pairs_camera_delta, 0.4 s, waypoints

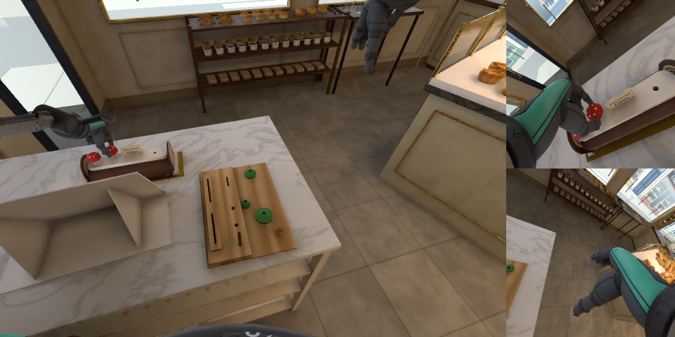R 222 -232 464, 0 67 74, 12 -73 67, 96, tips 15 -12 123, 21 106 124, 4 106 125, -13 107 122, -28 104 102. L -468 -66 750, 1 66 75, 25 73 -64, 20, tips 15 -22 124, 15 -69 125, 7 -44 68, -10 -41 61, -22 -41 55. Base. Camera 626, 0 -68 -74

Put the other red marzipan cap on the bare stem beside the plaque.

R: position x=+0 y=+0 z=+0 | L: position x=+0 y=+1 z=+2 grip=-15 thumb thumb_x=+0 thumb_y=-2 thumb_z=+0 index index_x=+0 index_y=+2 index_z=+0 middle middle_x=+0 middle_y=+0 middle_z=+0 ring ring_x=+0 ring_y=+0 ring_z=+0 little little_x=+0 little_y=+0 little_z=+0 | base forward=+0 left=+0 turn_left=+0.0
